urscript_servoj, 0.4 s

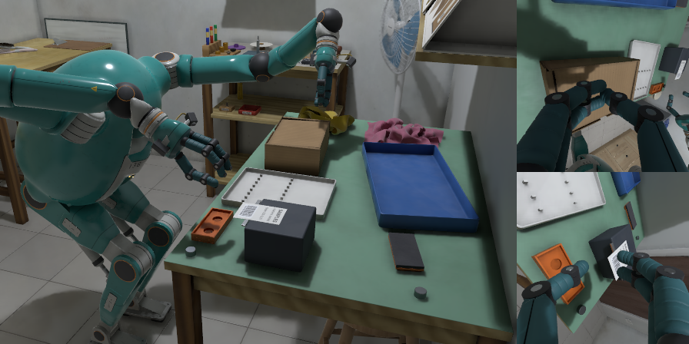R joints 86 132 -46 130 77 -36 70, 548 -396 117, 81 1 -58, 56 -28 78, 35, tips 0 -27 146, 12 26 147, -12 26 147. L joints 121 42 -27 56 88 -103 136, 669 64 147, 6 -58 -81, 3 -81 58, 0, tips 0 5 144, 12 -4 146, -12 -4 146. Torso joints 242. Base. Camera 894 -1217 548, -27 86 -43, 95 30 1
servoj([1.5041, 2.3003, -0.8082, 2.2641, 1.3437, -0.6216, 1.2207]) # right
rq_move(184) # right
set_thumb([0.000, -0.027, 0.146]) # right
set_index([0.012, 0.026, 0.147]) # right
set_middle([-0.012, 0.026, 0.147]) # right
servoj([2.1058, 0.7364, -0.4747, 0.9843, 1.5339, -1.7975, 2.3730]) # left
rq_move(255) # left
set_thumb([0.000, 0.005, 0.144]) # left
set_index([0.012, -0.004, 0.146]) # left
set_middle([-0.012, -0.004, 0.146]) # left
set_torso([0.242])
set_base([0.000, 0.000, 0.0000])

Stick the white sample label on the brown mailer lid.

servoj([1.4968, 2.2853, -1.0114, 2.1667, 1.0711, -0.3989, 1.0809]) # right
servoj([2.1035, 0.7384, -0.4734, 0.9916, 1.5324, -1.7944, 2.3779]) # left
set_thumb([0.000, 0.003, 0.144]) # left
set_middle([-0.012, -0.004, 0.145]) # left
set_torso([0.241])
set_base([0.000, 0.000, -0.0001])
